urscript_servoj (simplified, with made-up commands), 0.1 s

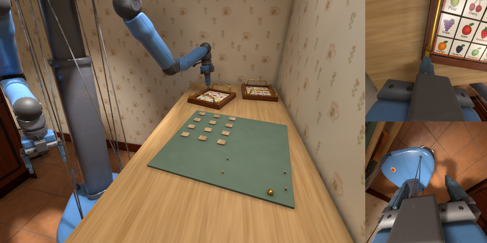R joints -4 -47 136 0 -90 4, 159 -211 755, 0 0 -100, 0 -100 0, 94. L joints 99 34 74 10 -107 -79, 29 765 859, 16 5 -99, 29 -96 0, 0. Torso joints 630. Base. Camera 945 -206 1233, -69 57 -44, 63 77 0
right: servoj([-0.0649, -0.8138, 2.3770, -0.0003, -1.5628, 0.0646])
right: rq_move(0)
left: servoj([1.7286, 0.5955, 1.2951, 0.1694, -1.8658, -1.3857])
left: rq_move(255)
set_torso([0.630])
set_base([0.000, 0.000, 0.0000])

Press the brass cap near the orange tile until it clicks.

right: servoj([-0.0776, -0.8138, 2.3784, -0.0014, -1.5645, 0.0772])
left: servoj([1.7281, 0.5958, 1.2825, 0.1683, -1.8565, -1.3866])
set_base([0.000, 0.000, -0.0001])
